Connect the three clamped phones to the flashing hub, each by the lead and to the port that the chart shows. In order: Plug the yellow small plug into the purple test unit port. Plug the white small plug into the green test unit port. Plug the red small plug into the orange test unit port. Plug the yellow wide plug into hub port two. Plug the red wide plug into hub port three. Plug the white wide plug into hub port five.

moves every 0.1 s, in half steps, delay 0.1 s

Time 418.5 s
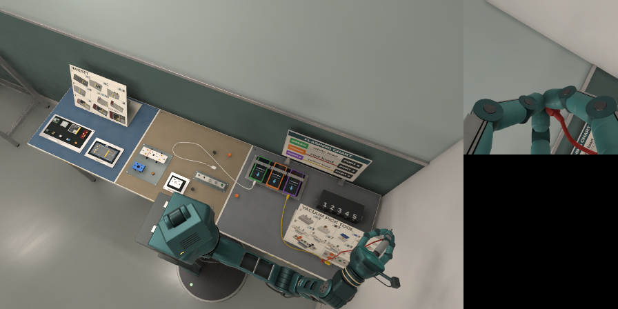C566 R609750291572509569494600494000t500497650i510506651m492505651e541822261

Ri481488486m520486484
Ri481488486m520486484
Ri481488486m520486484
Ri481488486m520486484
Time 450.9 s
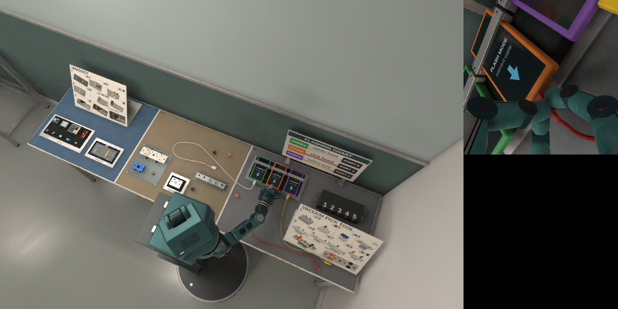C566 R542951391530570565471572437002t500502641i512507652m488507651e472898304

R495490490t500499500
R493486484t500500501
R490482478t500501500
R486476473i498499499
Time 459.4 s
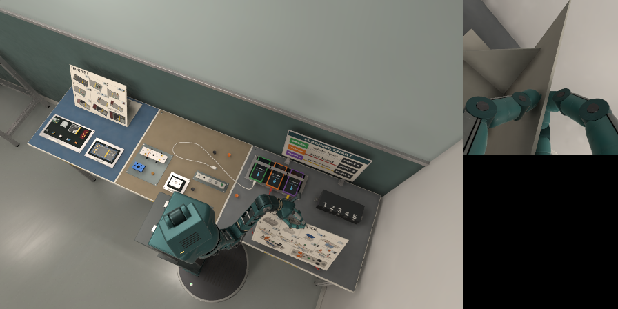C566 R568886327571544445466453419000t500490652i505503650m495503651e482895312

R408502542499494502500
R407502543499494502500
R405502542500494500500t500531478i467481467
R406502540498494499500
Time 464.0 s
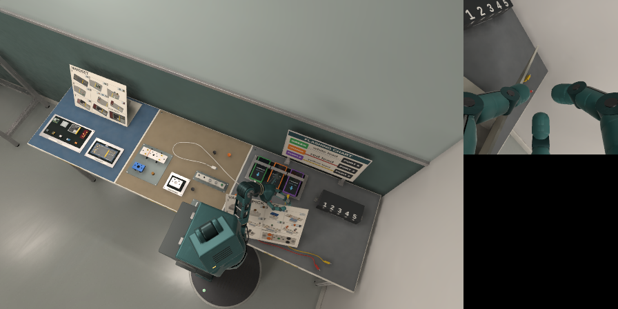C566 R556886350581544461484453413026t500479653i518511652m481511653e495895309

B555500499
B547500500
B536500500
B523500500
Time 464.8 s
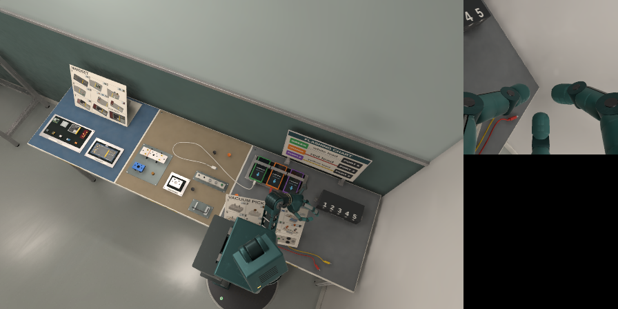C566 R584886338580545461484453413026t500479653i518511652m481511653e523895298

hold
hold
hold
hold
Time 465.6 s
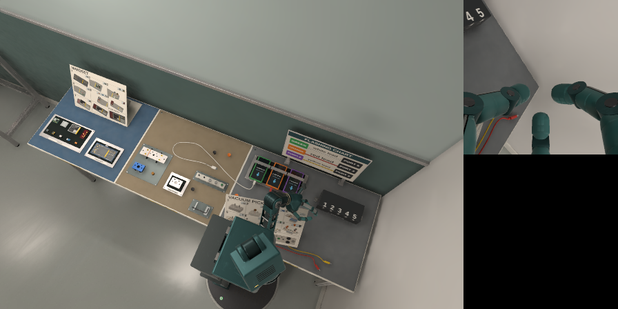C566 R583886339581544461484453413026t500479653i518511652m481511653e523895298

R590460481438454475500
R609452476424448471500
R609454476421450472500
R601464471416452476500
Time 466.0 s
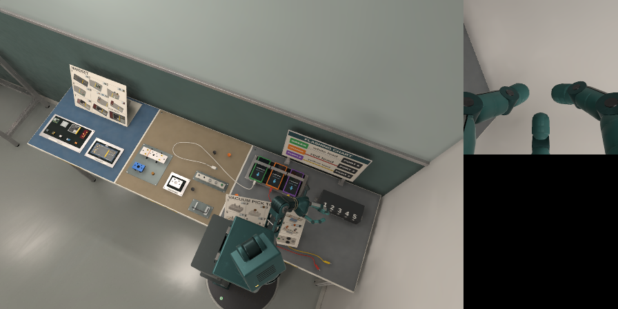C566 R599878336594520471495426433027t500478653i518511652m481511653e525896294

R587480467414454479500
R569502461412456485500
R552522455414456491500
R533546447412456497500
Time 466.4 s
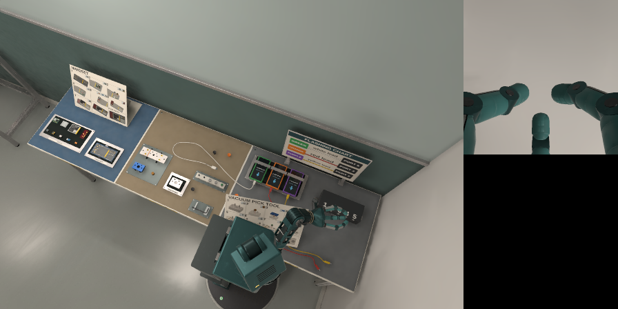C566 R618873330600496501496401488027t500478653i518511652m481511653e526897286

R517566442412458501500
R505582439412458509500
R496594439413456514500
R493600436414454517500
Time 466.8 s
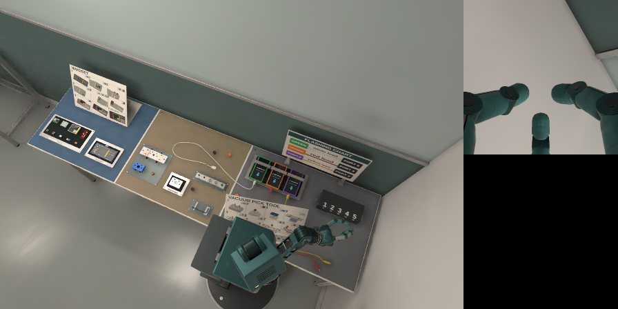C566 R623886319594508533491413548027t500478653i518511652m481511653e520899276

R493604436417452519500
R492602438420450523500
R489602441421446524500
R485600448425442526500
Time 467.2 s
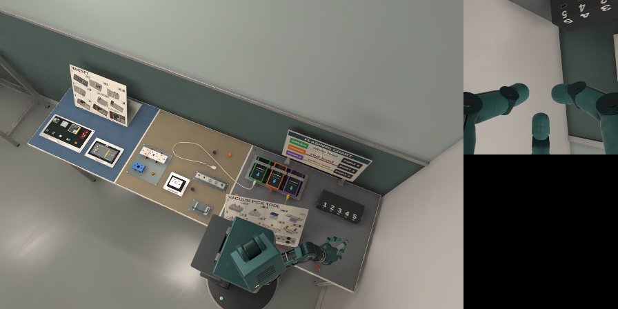C566 R621909306575546548475452584027t500478653i518511652m481511653e515899273

R483598456429438526500
R478594467432434526500
R473592479436430526500
R469586485441426527500
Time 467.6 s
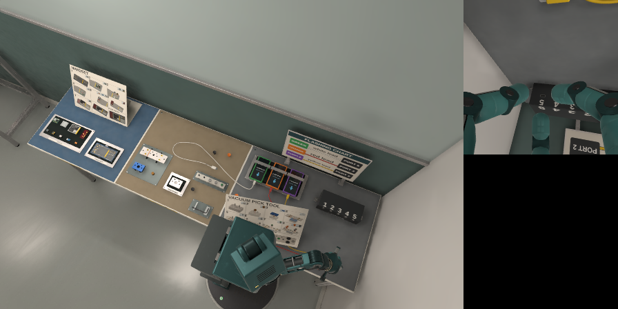C566 R616931296541581541441489580027t500478653i518511652m481511653e519899274

R468582492445428527500
R474564496457442520500
R483542497473460514500
R489518498487480506500
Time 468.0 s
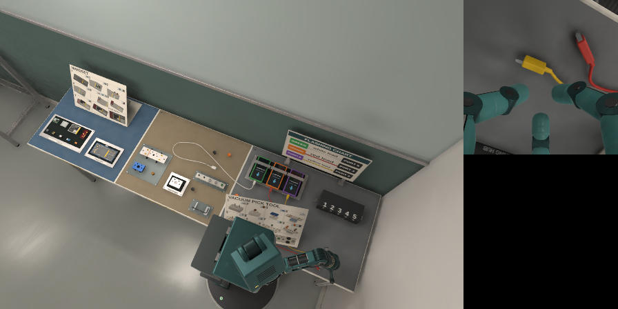C566 R609949293509598518410500544027t500478653i518511652m481511653e524898276

R496504500
R498500499
R501500498500500500500
hold
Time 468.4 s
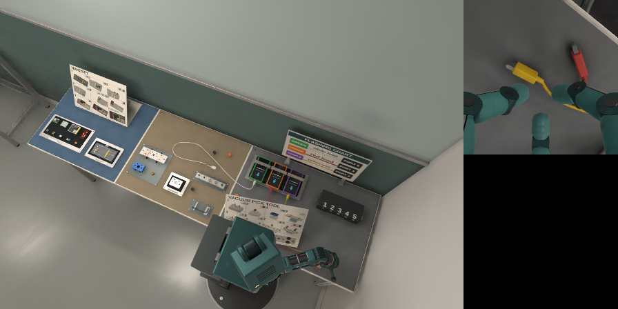C566 R608951293505599513407500535027t500478653i518511652m481511653e524898276

hold
R500508486526500493500
R499516471546500484500
R498516473536502485500
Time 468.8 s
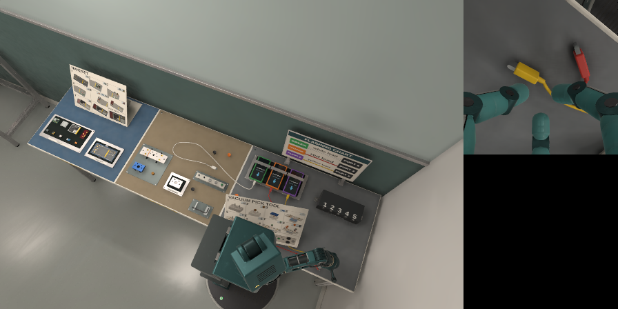C566 R608952292507598519406499535027t500478653i518511652m481511653e523899275

R500514488514502492500
R501514498504500498500
R501512503500500500500
R502506508492500505500
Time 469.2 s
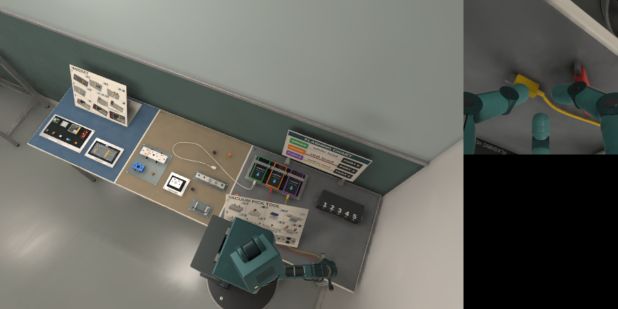C566 R608955289513593535407500536027t500478653i518511652m481511653e518899274

R503500514484500507500i501501500
R506500518475500510500
R506502520468500513500
R506504525465500511500
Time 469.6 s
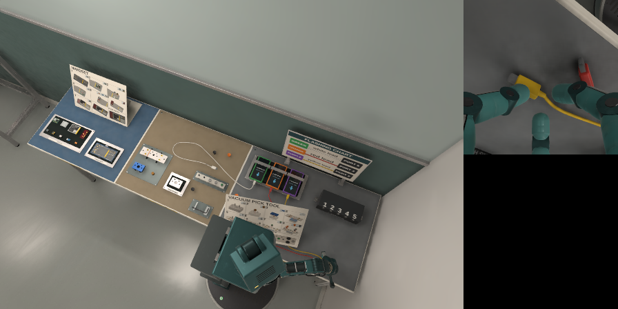C566 R609955291510596525407501536027t500478652i519511652m481511653e521899275

R506508525465500507500
R504512519472502504500t500498501
R503508514480502497500t500499500
R499508509490500494500
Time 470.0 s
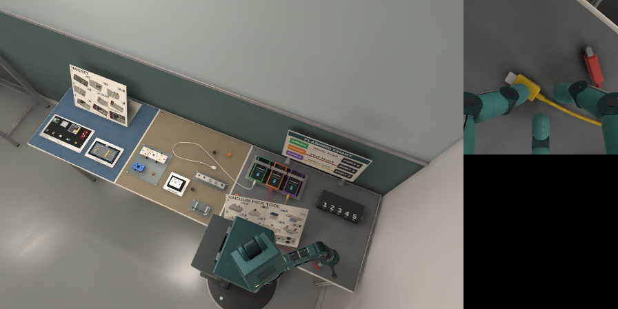C566 R610956295505600502407504536028t500478653i519511652m481511653e528898278

R498508503495498492500t500501500
hold
hold
hold
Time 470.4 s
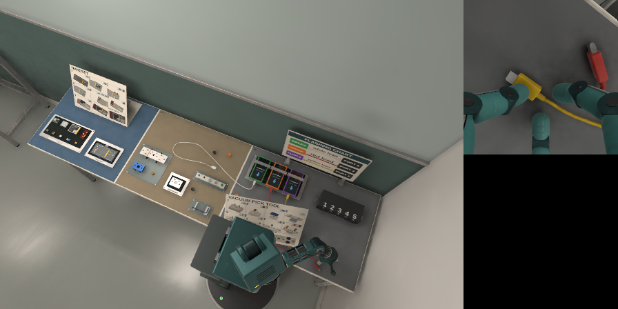C566 R610957296510599497407510535028t500478653i519511652m481511653e527898278

R505500496498510499500
R513500491498518496500
R519500488t500499500
R524498489500504500500
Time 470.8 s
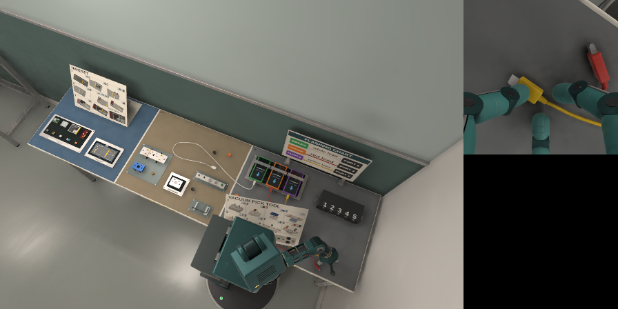C566 R611957295511599495409512541027t500478653i519511652m481511653e528898279

R517500492501500503500
R507504497502500504500
R500506500502500504500
R500506500502500504500
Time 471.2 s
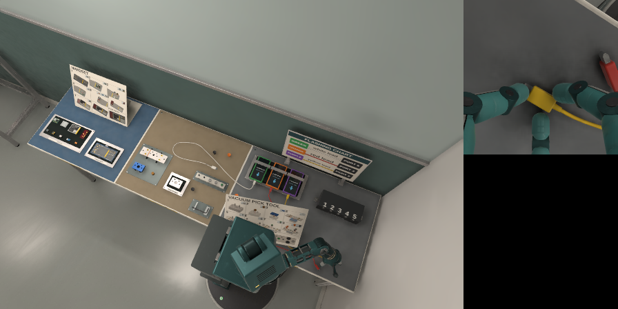C566 R615958293509599496410510542028t500478653i519511652m481511653e532897280

hold
Rt500503500i498499500m503498500
Rt500505500i496498500m505497500
Rt500505500
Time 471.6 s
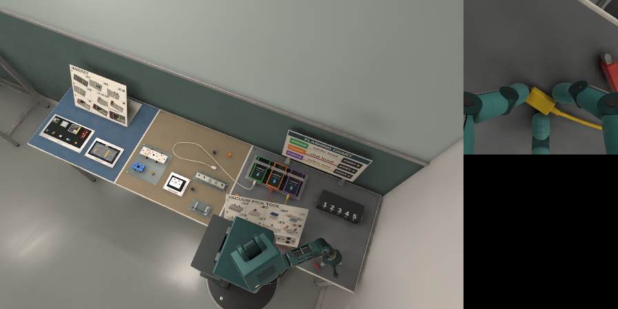C566 R615959293508600497410509542027t500478653i519511652m481511653e532897280

Rt500506500i496498501m505497500
Rt500501500i496498501m503499500
Rt500503498i497498498m504498498
Rt500508496i491495494m510494494
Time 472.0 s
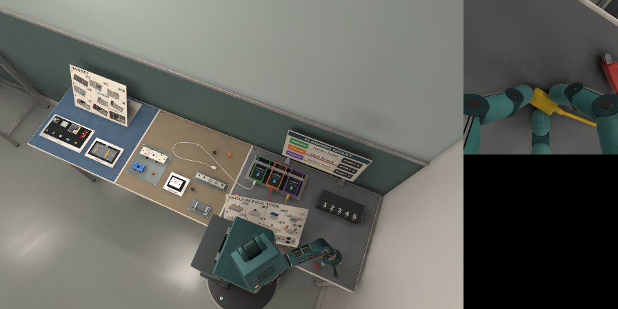C566 R615958293508600497410509542019t500482653i516509653m485509654e532897280

Rt500513494i486492491m516491491
Rt500513494i485491491m517490490
hold
R500502500498500499500
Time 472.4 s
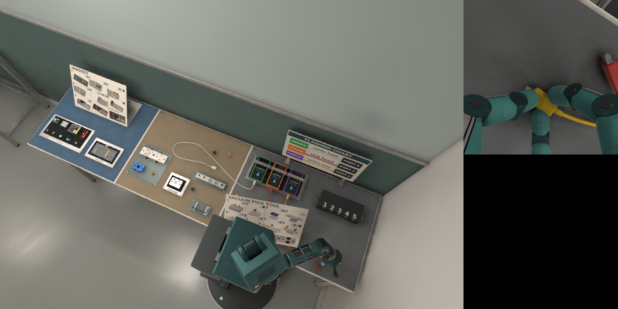C566 R615958293508600497410509542012t500489650i515509652m486508652e532897280

R503502499492498483500
R507500497485494464500
R514498497478488448500
R521496497476482440500
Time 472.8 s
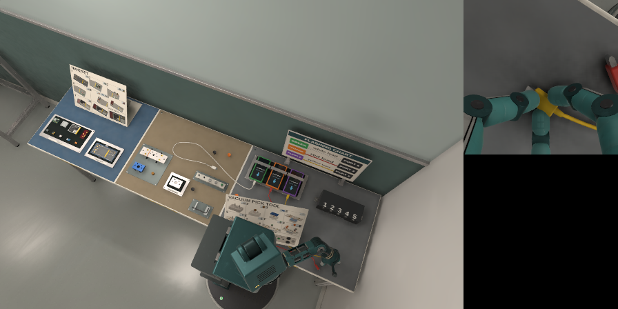C566 R616959293520598491411522540012t500489650i515508651m487508652e528898279

R518498497479478442500
R515502498483480447500
R514504497486482451500
R510504499488482452500
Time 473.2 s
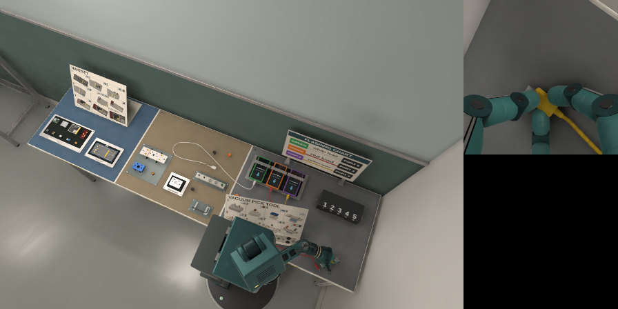C566 R620958292559579482424561522012t500490650i515508651m487508652e520899276

R504502500492484457500
R503500502496490472500t500502499
R504494500500498493500
R504488498501500506500m514492492
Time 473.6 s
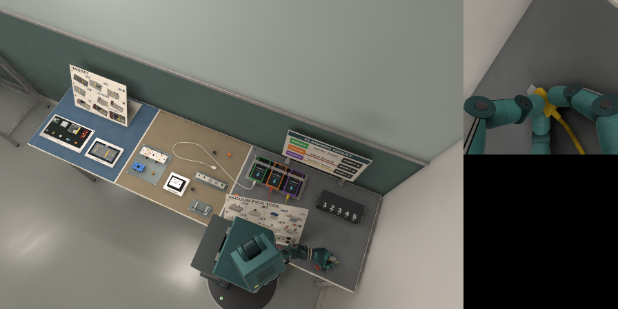C566 R622958292580558485443581510006t500495647i514508651m488507651e520899276

R501490498500500507500
hold
R500498500
hold
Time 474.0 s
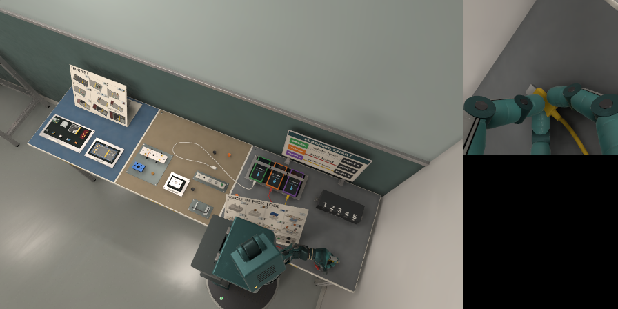C566 R622956292578561485440579511006t500495647i514508651m489506651e519899275

hold
R502490501502500508500
R503476502504500519500
R502476501
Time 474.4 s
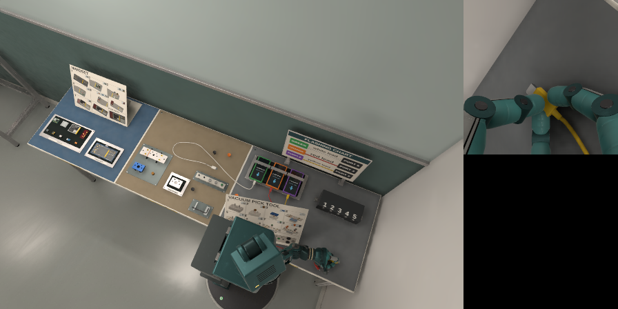C566 R622956292576563486438578511006t500495647i515508651m488507651e518899275

R500488500501500506500
hold
hold
R500498519501486506500
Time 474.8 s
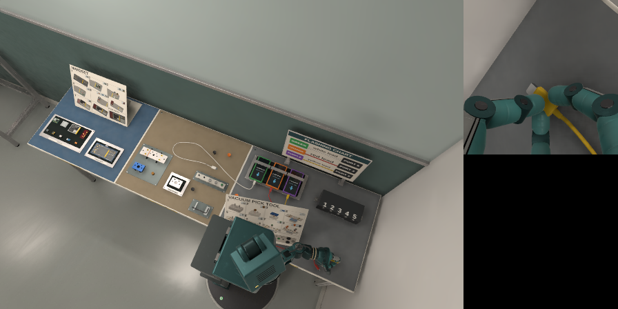C566 R622953292572568487433573512007t500495647i515509652m488507652e516899274

R497498538501472510500t500503498i480488488m519489487
R492498554500460512500t500504497i479488487m520488486
R490498565499450513500i478488487
R492494577498440511500t500502499i478487486
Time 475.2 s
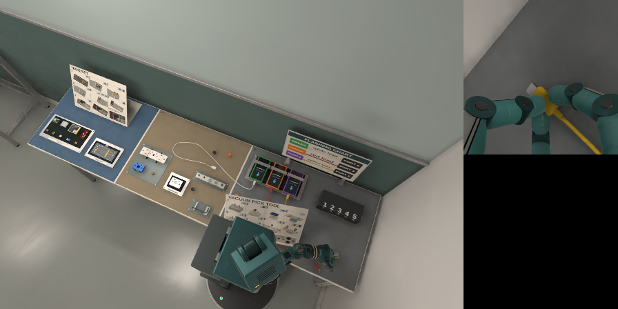C566 R622953299569573499427569500006t500497645i515509652m488507652e514899273

R492496585499434509500
R490496584500434504500t500500501
R492494580501436498500
R495492579504436493500i478488487m521489486
